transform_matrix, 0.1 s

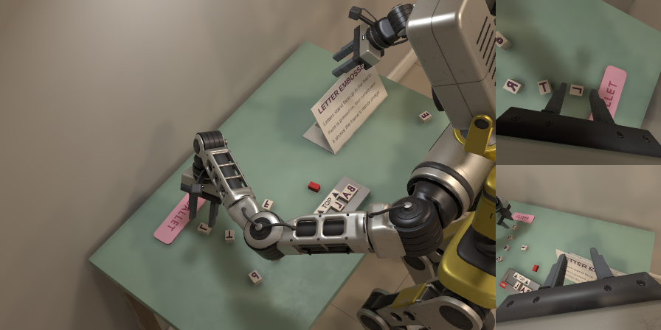R 466 -153 225, 60 37 -71, 53 -85 0, 44. L 544 327 55, -9 43 -90, 98 20 0, 44. Base. Camera -185 870 1445, 42 -42 -80, -79 -61 -9
right matrix: 0.601 0.525 0.603 0.466 0.370 -0.851 0.373 -0.153 0.709 -0.001 -0.706 0.225; gripper: 0.044
left matrix: -0.177 0.980 -0.088 0.544 0.880 0.198 0.431 0.327 0.440 -0.001 -0.898 0.055; gripper: 0.044
base: 0.000 0.000 0.000

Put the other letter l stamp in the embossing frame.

right matrix: 0.600 0.528 0.601 0.466 0.372 -0.850 0.374 -0.152 0.708 -0.001 -0.706 0.225
left matrix: -0.181 0.979 -0.090 0.544 0.880 0.202 0.431 0.328 0.440 -0.001 -0.898 0.052
